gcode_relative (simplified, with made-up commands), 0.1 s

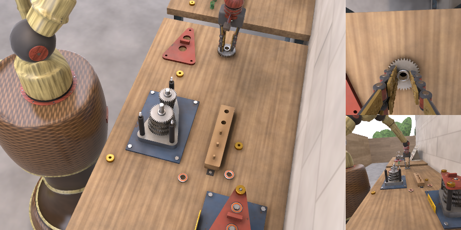R 678 270 878, 0 1 -100, 94 -34 0, 26. Camera 386 -898 2018, 4 59 -80, 100 -6 0

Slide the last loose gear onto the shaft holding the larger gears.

G91 G1 X-3.4 Y-4.1 Z16.5 A0.0 B0.0 C0.0 S15.6
